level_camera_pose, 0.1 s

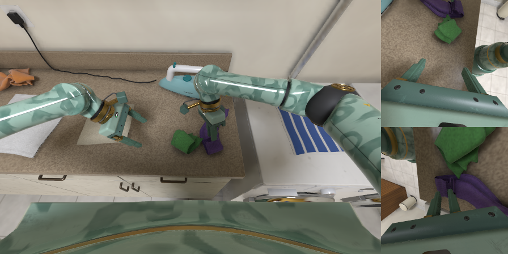R 80 494 272, 14 93 -34, -35 36 86, 18. L -177 462 268, 57 82 0, -1 1 -100, 89. Base. Head 0 58. Camera 1459, 0 85 53, 100 0 0
R520624318514593466465536586018 L456615317557582500499501400089 B500500500 E500500

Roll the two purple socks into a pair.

R521623316509597477464524590028
